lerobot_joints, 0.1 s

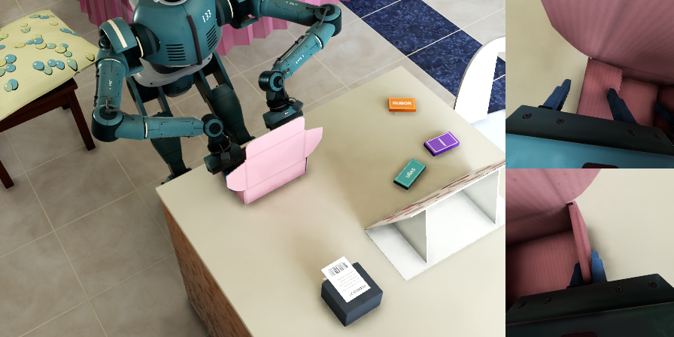R joints 91 31 -106 104 -124 68 -97, 528 -100 23, 49 1 -87, 1 -100 0, 9. L joints 93 34 -97 107 61 -78 79, 529 113 90, 50 2 -86, 3 -100 -1, 68. Torso joints 263. Base. Camera 1572 -579 1536, -55 29 -78, 52 86 -5
{"right_j1.pos": 90.6, "right_j2.pos": 31.2, "right_j3.pos": -106.4, "right_j4.pos": 104.3, "right_j5.pos": -124.0, "right_j6.pos": 67.9, "right_j7.pos": -97.0, "right_grip.pos": 8, "left_j1.pos": 93.0, "left_j2.pos": 34.4, "left_j3.pos": -97.1, "left_j4.pos": 107.2, "left_j5.pos": 60.9, "left_j6.pos": -77.5, "left_j7.pos": 79.2, "left_grip.pos": 62, "t1.pos": 263.2, "forward.pos": 0.0, "left.pos": 0.0, "turn_left.pos": 0.0}

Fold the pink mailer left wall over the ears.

{"right_j1.pos": 89.9, "right_j2.pos": 31.0, "right_j3.pos": -106.8, "right_j4.pos": 104.1, "right_j5.pos": -125.4, "right_j6.pos": 67.2, "right_j7.pos": -96.2, "right_grip.pos": 7, "left_j1.pos": 91.2, "left_j2.pos": 34.4, "left_j3.pos": -97.9, "left_j4.pos": 106.7, "left_j5.pos": 59.1, "left_j6.pos": -76.2, "left_j7.pos": 79.5, "left_grip.pos": 62, "t1.pos": 262.8, "forward.pos": 0.0, "left.pos": 0.1, "turn_left.pos": 0.0}
